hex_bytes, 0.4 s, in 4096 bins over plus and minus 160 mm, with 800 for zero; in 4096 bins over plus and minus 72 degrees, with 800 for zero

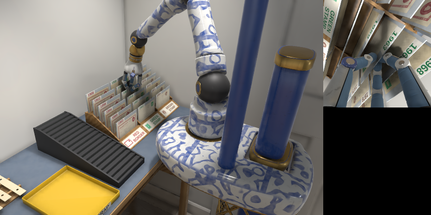R -132 540 1192, -17 98 9, -86 -19 47, 0, tips 0 -9 146, 6 4 147, -6 4 146. Base. Camera 704, 2 47 88, 100 -3 0

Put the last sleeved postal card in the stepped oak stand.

80281C7DD800800800E0F80D7178468EE8AB853718883855800800800
